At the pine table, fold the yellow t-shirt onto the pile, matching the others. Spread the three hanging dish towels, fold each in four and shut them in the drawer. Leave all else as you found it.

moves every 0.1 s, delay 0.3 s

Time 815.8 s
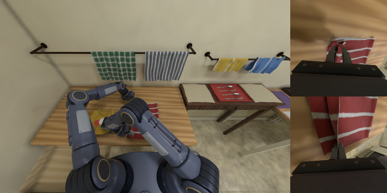C548 R480688318559581500581441500002e494581302 L476681392540591503591459500021e418596327 E500549

L506499494497487504500
L506499493496487504500
L506499492496487504500
L506499492496487503496
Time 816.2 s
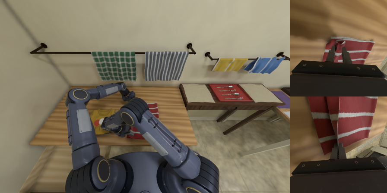C548 R480688318559581499581441500002e494581302 L478681390538593505592462511021e420593327 E500549

L506499492496487503500
L505499492496487504500
L506499492496487504500
L506499491496486504497
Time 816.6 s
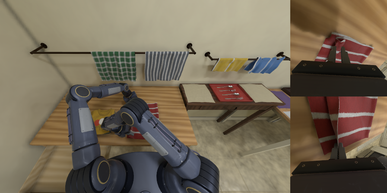C548 R480688318559581499581441500002e494581302 L480681387531595506589469533014e424587327 E500549

L505500491496486504500
L505499491496487504500e511494501
L505499491496487504500
L505499490496487504500
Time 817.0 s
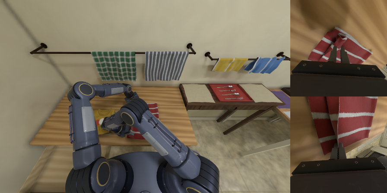C548 R480688318559581499581441500002e494581302 L482681385526596506583475549011e429582327 E500549

L506499490497487503500
L506500490497486503503
L506500489497486503500
L506500488498486503497
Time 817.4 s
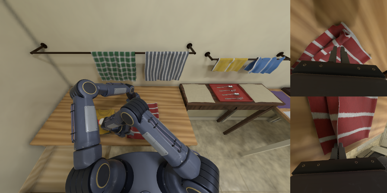C548 R480688318559581499581441500002e494581302 L484682381519598504572483567011e434579327 E500549

L505500487498486503500
L506500487498486503500
L506500487498486503500
L506501486499486503500
